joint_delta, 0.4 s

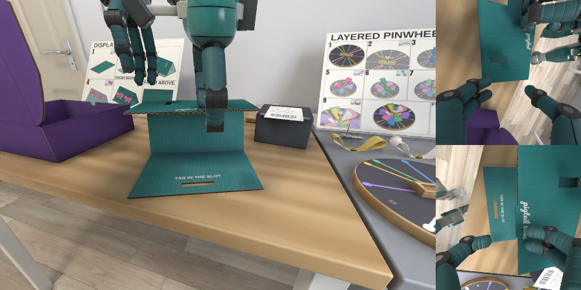R joints 128 64 -95 134 -90 76 -66, 395 -123 108, 17 -6 -98, 94 -30 18, 47, tips 0 -33 129, 12 32 130, -12 32 131. L joints 124 21 -77 51 -69 107 -141, 513 -40 167, -31 8 -95, -89 32 32, 52, tips 0 35 146, 12 -34 147, -12 -34 147. Torso joints 394. Base. Head -24 25. Camera 181 -38 172, 83 -37 -43, -41 -91 0

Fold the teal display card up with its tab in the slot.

R499500499500499498500500t500500500i500500500m500500500 L498407481368477503452500t500500500i500500500m500500500 B500500500
